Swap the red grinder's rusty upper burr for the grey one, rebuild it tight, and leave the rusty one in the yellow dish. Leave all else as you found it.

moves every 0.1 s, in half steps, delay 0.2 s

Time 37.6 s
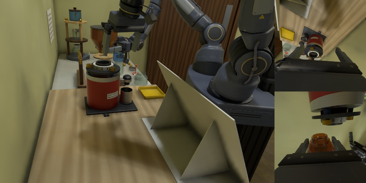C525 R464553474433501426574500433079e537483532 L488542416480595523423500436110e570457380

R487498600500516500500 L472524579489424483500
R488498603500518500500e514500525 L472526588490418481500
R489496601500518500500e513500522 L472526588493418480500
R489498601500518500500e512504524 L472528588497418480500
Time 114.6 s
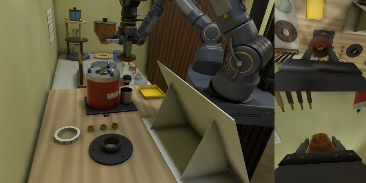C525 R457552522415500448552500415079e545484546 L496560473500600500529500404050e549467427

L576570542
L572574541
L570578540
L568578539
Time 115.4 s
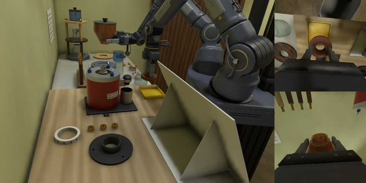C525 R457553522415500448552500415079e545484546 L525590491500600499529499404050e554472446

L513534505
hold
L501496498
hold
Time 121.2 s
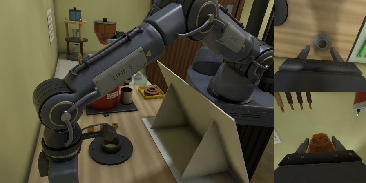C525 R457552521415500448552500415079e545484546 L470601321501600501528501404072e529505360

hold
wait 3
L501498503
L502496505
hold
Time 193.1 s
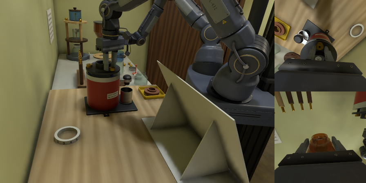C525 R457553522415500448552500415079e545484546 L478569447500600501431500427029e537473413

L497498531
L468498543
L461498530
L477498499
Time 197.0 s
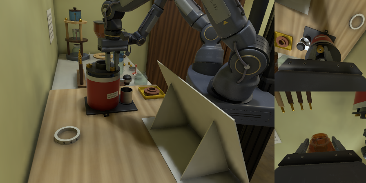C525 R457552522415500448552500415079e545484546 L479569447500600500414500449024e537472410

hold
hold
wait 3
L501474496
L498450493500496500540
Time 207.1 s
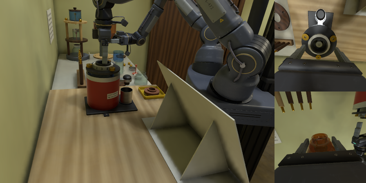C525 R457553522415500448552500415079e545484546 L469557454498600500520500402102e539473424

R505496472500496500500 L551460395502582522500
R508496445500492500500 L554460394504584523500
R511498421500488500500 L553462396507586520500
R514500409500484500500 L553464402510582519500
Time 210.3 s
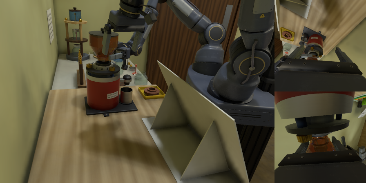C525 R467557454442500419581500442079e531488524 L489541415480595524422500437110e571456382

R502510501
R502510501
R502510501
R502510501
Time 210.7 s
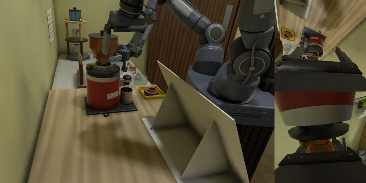C525 R466559454441500419581500441079e530490524 L489541415480595524422500437110e571456382

R502510501500500500497
R502508501
R502504501
hold
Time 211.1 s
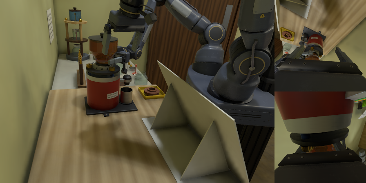C525 R466562454441500419581500441079e529492524 L489541415480595524422500437110e571456382

hold
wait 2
R503498499500500500532
hold
hold
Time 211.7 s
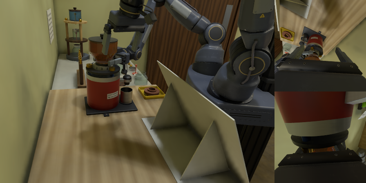C525 R466563454441500419581500441079e528492524 L489541415480595524422500437110e571456382

hold
hold
hold
R507498509
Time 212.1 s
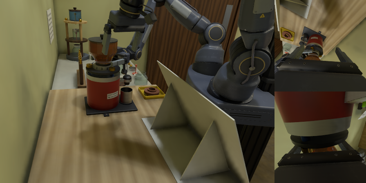C525 R466562454441500419581500441110e528492524 L489541415480595524422500437110e571456382

R524496531
R541494555
R554494572
R556494577
R558494578
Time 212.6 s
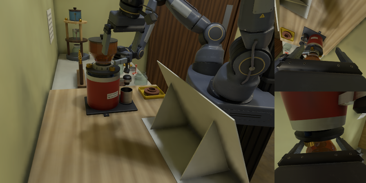C525 R470562460441500419581500441110e531490528 L489541415480595524422500437110e571456382

R557494574
R551494567e527486530
R540494552
R523496530
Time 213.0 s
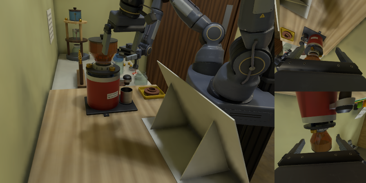C525 R483561477441500419581500441110e538486538 L489541415480595524422500437110e571456382

hold
hold
hold
hold
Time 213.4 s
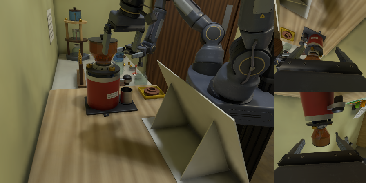C525 R487560483441500419581500441110e540485540 L489541415480595524422500437110e571456382

hold
hold
hold
hold
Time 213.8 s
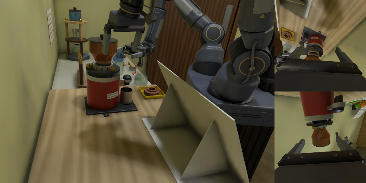C525 R487560483441500419581500441110e540485540 L489541415480595524422500437110e571456382

hold
hold
hold
hold
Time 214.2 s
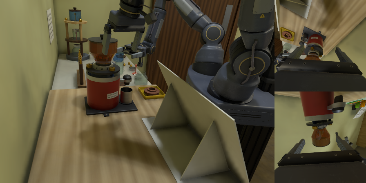C525 R487560483441500419581500441110e540485540 L489541415480595524422500437110e571456382

done
